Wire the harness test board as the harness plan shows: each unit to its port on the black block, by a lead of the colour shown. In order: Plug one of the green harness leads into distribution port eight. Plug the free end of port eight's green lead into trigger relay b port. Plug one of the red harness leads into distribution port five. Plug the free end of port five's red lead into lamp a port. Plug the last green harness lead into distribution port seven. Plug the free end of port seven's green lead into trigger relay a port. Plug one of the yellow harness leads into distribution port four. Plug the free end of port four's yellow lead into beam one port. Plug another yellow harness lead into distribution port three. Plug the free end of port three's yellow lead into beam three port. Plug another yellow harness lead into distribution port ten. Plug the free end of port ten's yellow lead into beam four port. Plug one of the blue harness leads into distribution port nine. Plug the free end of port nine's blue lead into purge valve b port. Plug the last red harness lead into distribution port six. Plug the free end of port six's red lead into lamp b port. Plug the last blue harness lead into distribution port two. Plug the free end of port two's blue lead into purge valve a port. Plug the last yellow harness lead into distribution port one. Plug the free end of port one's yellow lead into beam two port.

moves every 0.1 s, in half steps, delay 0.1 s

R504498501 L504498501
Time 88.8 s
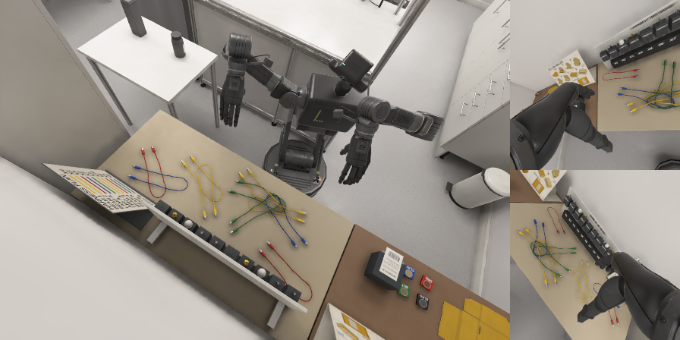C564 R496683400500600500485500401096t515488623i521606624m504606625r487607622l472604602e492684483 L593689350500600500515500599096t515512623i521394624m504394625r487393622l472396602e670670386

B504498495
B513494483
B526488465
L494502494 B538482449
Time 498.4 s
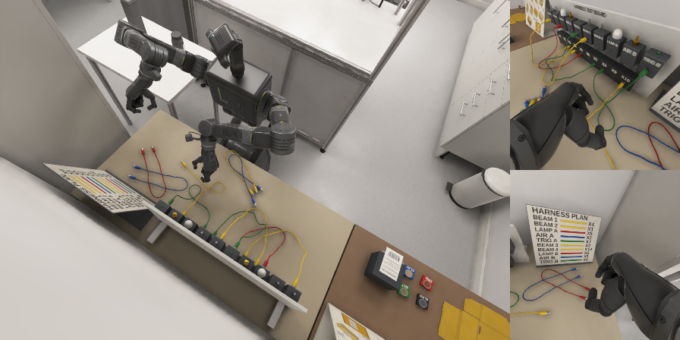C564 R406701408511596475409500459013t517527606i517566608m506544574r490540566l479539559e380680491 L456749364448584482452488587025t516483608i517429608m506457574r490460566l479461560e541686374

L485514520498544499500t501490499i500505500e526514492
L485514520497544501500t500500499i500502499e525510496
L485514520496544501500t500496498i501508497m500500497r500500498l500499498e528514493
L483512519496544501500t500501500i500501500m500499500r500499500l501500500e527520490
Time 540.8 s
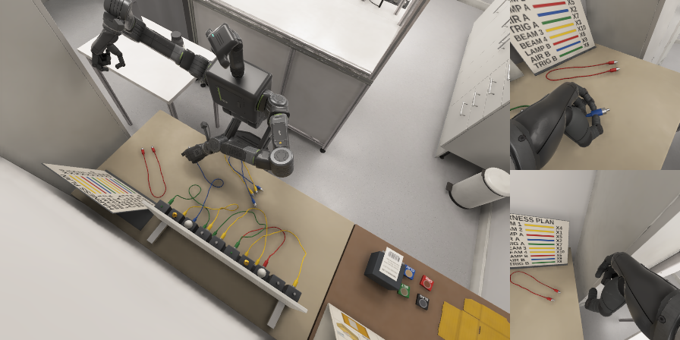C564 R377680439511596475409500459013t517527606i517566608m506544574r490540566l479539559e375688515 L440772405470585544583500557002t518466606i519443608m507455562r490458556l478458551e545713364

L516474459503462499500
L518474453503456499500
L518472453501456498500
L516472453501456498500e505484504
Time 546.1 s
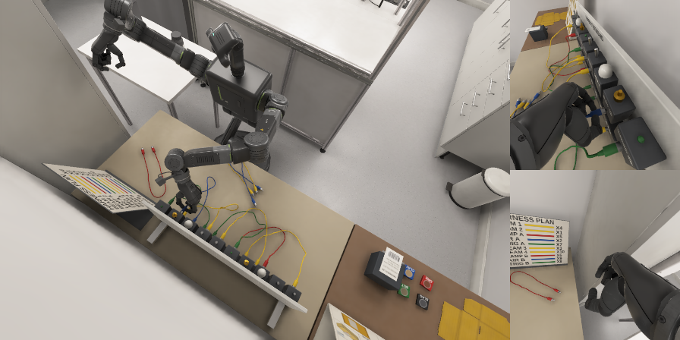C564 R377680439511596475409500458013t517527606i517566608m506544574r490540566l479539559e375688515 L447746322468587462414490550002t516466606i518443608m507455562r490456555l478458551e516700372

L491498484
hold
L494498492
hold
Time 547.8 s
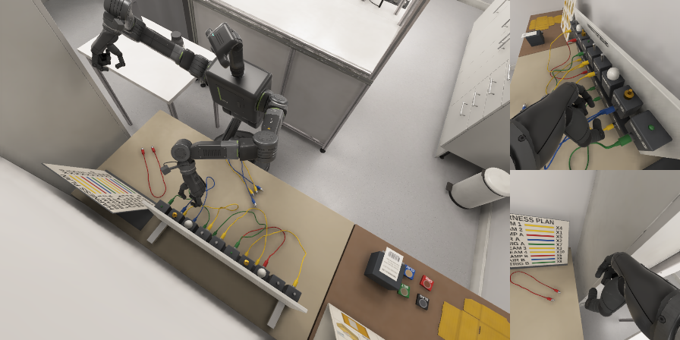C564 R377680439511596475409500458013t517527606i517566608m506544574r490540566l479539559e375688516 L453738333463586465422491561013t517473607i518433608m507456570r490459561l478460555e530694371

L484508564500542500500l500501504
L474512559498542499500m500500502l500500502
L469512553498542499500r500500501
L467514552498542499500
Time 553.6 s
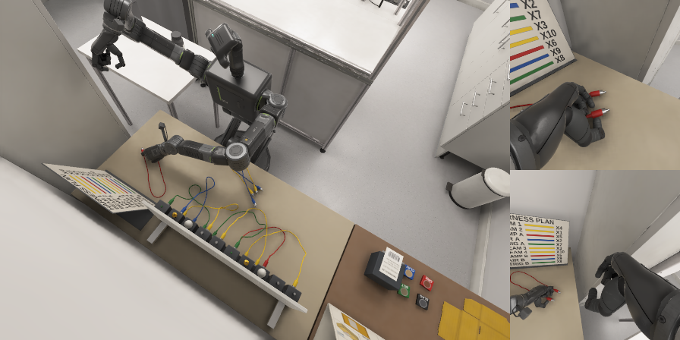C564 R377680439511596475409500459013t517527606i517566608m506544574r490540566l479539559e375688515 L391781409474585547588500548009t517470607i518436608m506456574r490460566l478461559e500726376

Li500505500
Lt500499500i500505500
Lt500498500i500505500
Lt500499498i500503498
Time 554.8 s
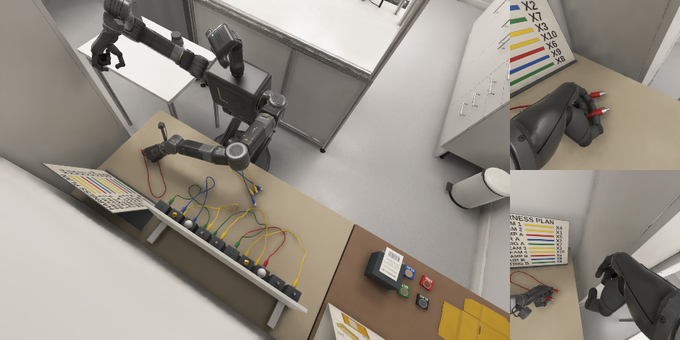C564 R377680439511596475409500459013t517527606i517566608m506544574r490540566l479539559e375688515 L391779409474585546588500548002t518466606i518443608m506456568r490460561l479460555e500724376

L504464501m500500497r500499497l500499498e502472501
L503472499m500500497l500499498e499478502
L502482501
L502492501m500499498r500499498l500499498
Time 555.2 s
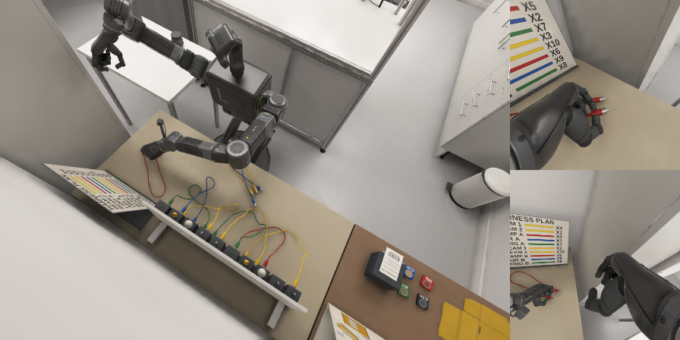C564 R377680439511596475409500458013t517527606i517566608m506544574r490540566l479539559e375688515 L391773409474585546588500548002t518466606i519443608m506456564r490459558l478460552e500720376

hold
hold
Lr499498499l500499500
hold
hold
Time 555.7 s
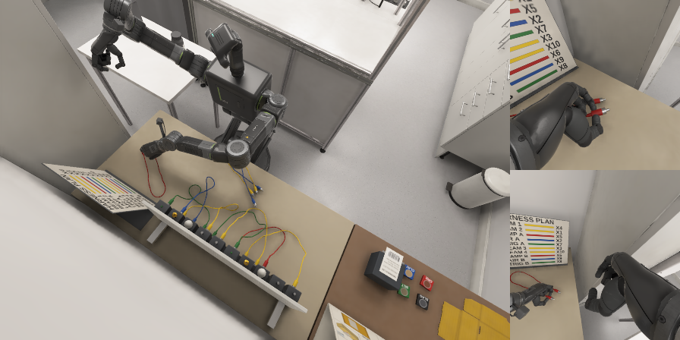C564 R377680439511596475409500459013t517527606i517566608m506544574r490540566l479539559e375688515 L391773409474585547588500548002t518466606i519443608m506455563r490457556l478458551e500720376

L523486495500490500500
L546474488501480498500
L570458480501470498500
L584454478503464497500t501491495i502510494
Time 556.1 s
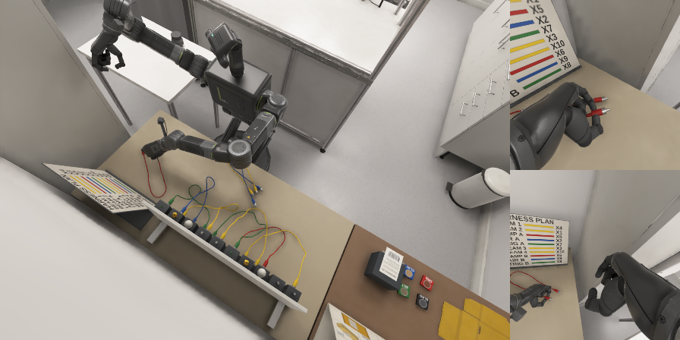C564 R377680439512596475409500458013t517527606i517566608m506544574r490540566l479539559e375688515 L396770408471585544583499555002t518466606i519443608m506455563r490457556l478458551e506716373

L591450476503460497500t501489494i502512493
L593448477503458497500t502487493i502514492
L591450474503458497500t502485492i501516490
L592454472503458497500t502483490i501517488
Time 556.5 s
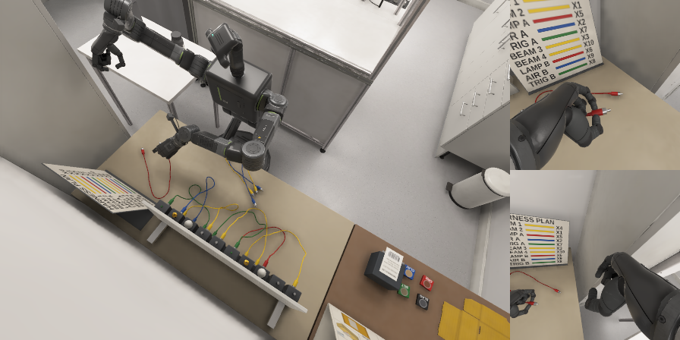C564 R377680439511596475409500458013t517527606i517566608m506544574r490540566l479539559e375688515 L412761403461584537566497575002t518466606i519443608m506455563r490457556l478458551e520709369

L594462467503458497500t502481488i504518487
L595468463503460497500
L597476459504458495500t502481489e567472496
L596484455504458495500e568474498
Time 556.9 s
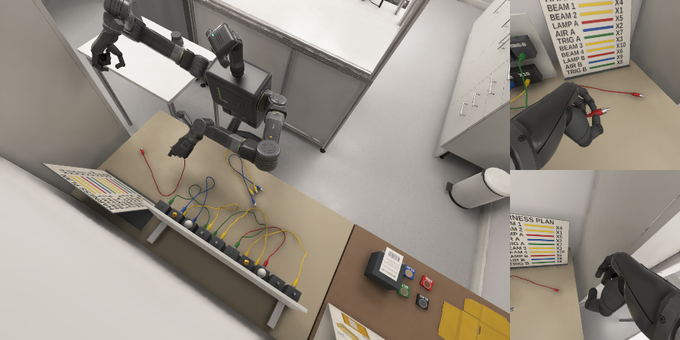C564 R377680439511596475409500458013t517527606i517566608m506544574r490540566l479539559e375688515 L429754396453584527543495590002t518466606i519443608m506455563r490457556l478458551e533704367

L595490450503458497500
L596496448505458498500
L599500447505458498500
L599500445505458498500
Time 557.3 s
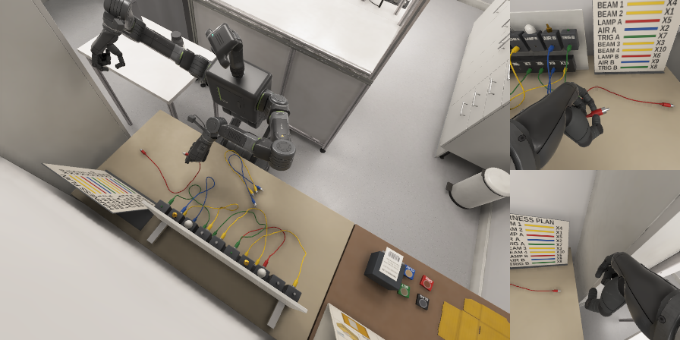C564 R377680439511596475409500458013t517527606i517566608m506544574r490540566l479539559e375688515 L447753386448584516517492598002t518466606i519443608m506455563r490457556l478458551e547703367

L597498445504458499500
L597498447504458499500e575502511
L597500447505458498500e574504513
L595500446505458498500e570506518
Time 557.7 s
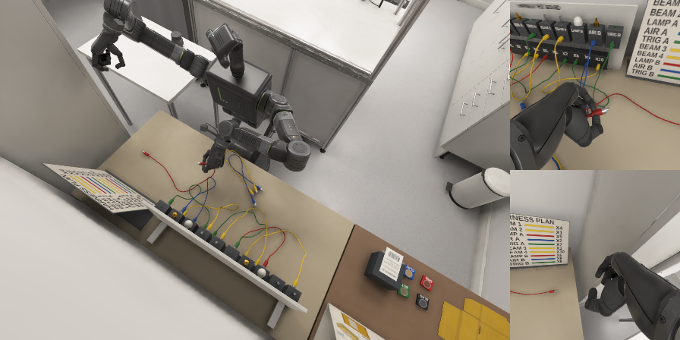C564 R377680439511596475409500458013t517527606i517566608m506544574r490540566l479539559e375688515 L465753376446584504490489599002t518466606i519443608m506455563r490457556l478458551e562704369

L592498441505458498500t502483490i503517488e567512519
L587496439503458499500t502486492i503515490e563508520
L580496434503458499500t502487493i503514491
L573494430504458499500t501490494i502511493
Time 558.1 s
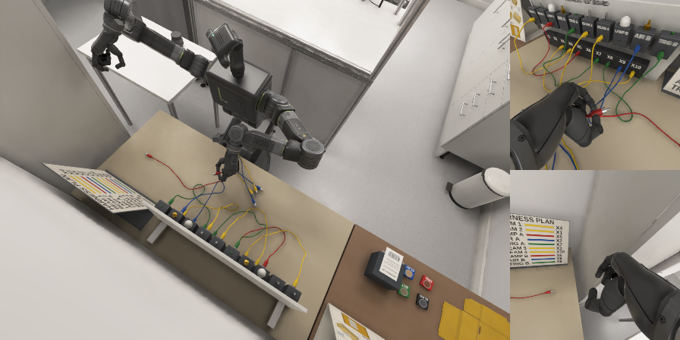C564 R377680439511596475409500459013t517527606i517566608m506544574r490540566l479539559e375688515 L482753364447584492463486592002t518466606i519443608m506455563r490457556l478458551e575706372

L565494423504458501500t501491495i502510494
L558492418504456501500t500492496i502509495
L553492414504456501500t500491496i501510494
L548490411504458501500
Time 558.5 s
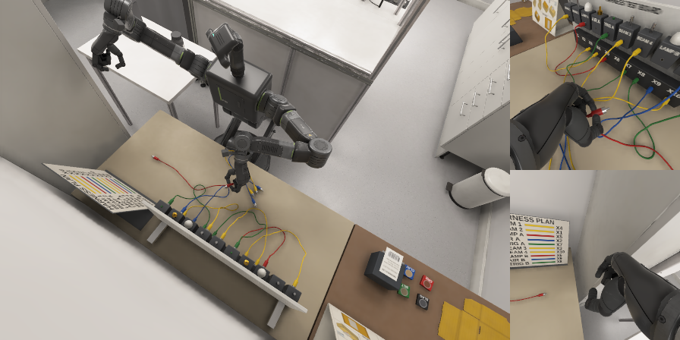C564 R377680439511596475409500459013t517527606i517566608m506544574r490540566l479539559e375688515 L494752349450584480439483578002t518466606i519443608m506455563r490457556l478458551e580709374

L545494407501458503500e496498501
L540500404501458503500t501490495i502511493
L529520404501462503500t501488494i502513492
L512540403502468501500t501487493i503513491
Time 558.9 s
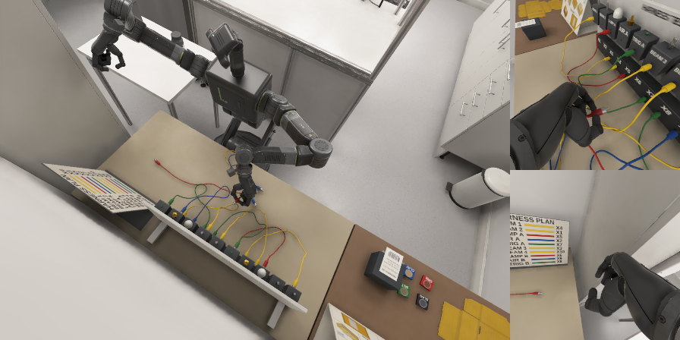C564 R377680439511596475409500459013t517527606i517566608m506544574r490540566l479539559e375688515 L502751330456584469421480558002t518466606i518443608m506455563r490457556l478458551e579709374

L490566412502478501500t501485492i502515490
L470576422500488500500t502483490i501517488
L458572426t502481489i503518487
L453556429497498501500t502480488i503520487
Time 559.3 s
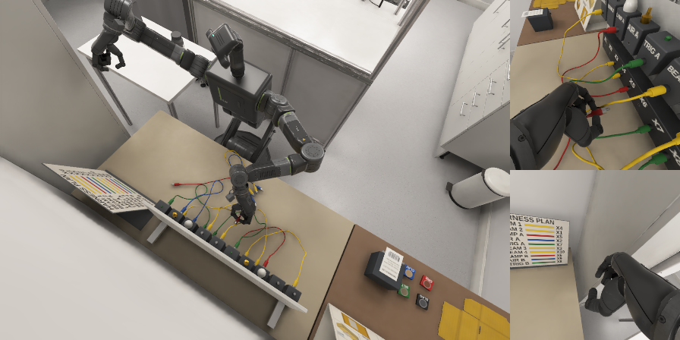C564 R377680439511596475409500459013t517527606i517566608m506544574r490540566l479539559e375688515 L500764313460585464414479547002t518466606i519443608m506455563r490457556l478458551e569713368

L458534437
L468518453
L480504472
L491500489t502481489i504519487
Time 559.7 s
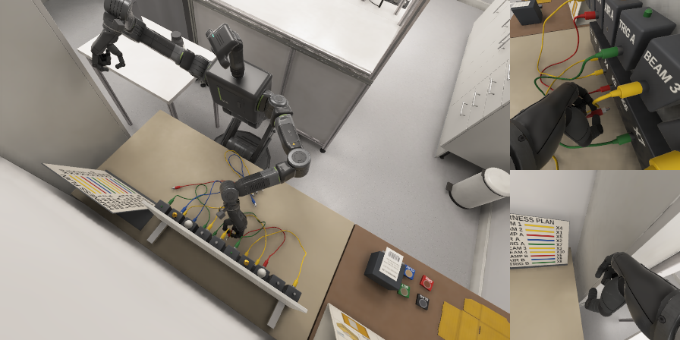C564 R377680439511596475409500459013t517527606i517566608m506544574r490540566l479539559e375688515 L493770302460584464414479546002t518466607i519444609m506455563r490457556l478458551e559716366

Lt501485492i503515491m500499499l500500499
Lt501489495i502511494
hold
Ll501500500
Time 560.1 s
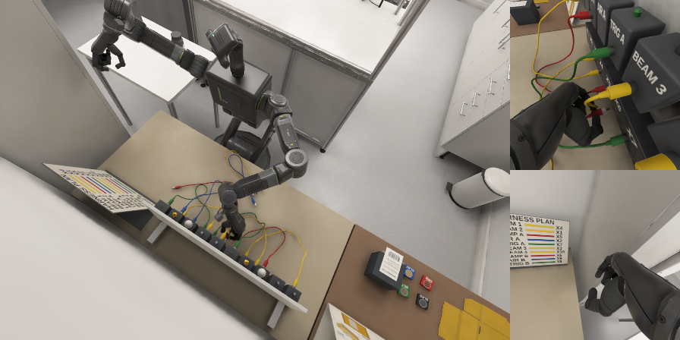C564 R377680439511596475409500458013t517527606i517566608m506544574r490540566l479539559e375688515 L492770301460584463414479546002t518466607i519444609m506454562r490457555l478458550e559716366

Lm500501501
hold
hold
L499498502
hold
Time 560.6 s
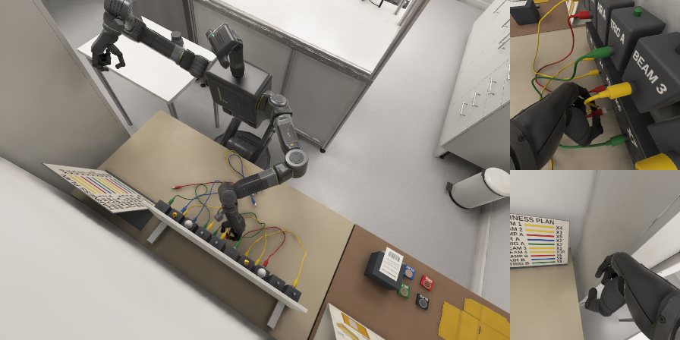C564 R377680439511596475409500459013t517527606i517566608m506544574r490540566l479539559e375688515 L492770301460584463414479546002t518466607i519444609m506455563r490457555l478458550e559716366

hold
hold
L499498496511502493500
L498498493520504490500
L498496495518504491500
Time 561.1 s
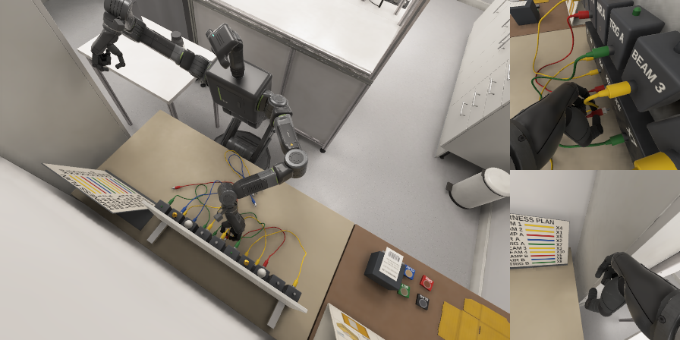C564 R377680439511596475409500459013t517527606i517566608m506544574r490540566l479539559e375688515 L492771301462586467414480546002t518466607i519444609m506455563r490457555l478458550e556716365

L498498499
L502498501503500499500
hold
hold
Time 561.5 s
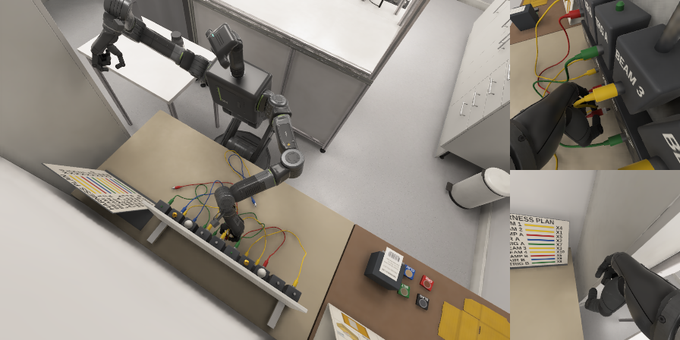C564 R377680439511596475409500459013t517527606i517566608m506544574r490540566l479539559e375688515 L492771300464589473414479546002t518466607i519444609m506455563r490457555l478458550e554715365

hold
L499498497
L498496493498500499500e490496499
L495496490e487494500
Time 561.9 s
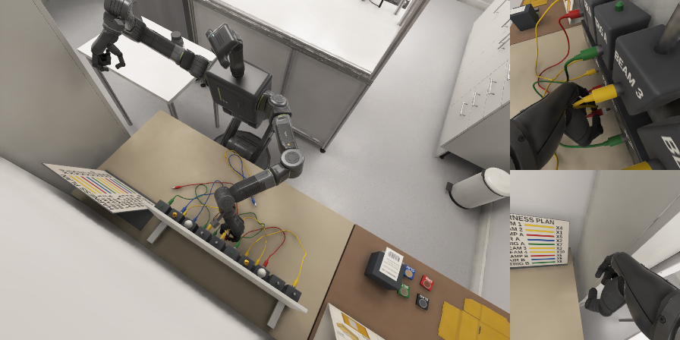C564 R377680439511596475409500459013t517527606i517566608m506544574r490540566l479539559e375688515 L491771300464589473414479546002t518466607i519444609m506455563r490457555l478458550e554715365

L495496490
L493496489
L495498490
Lt502487493i502513492
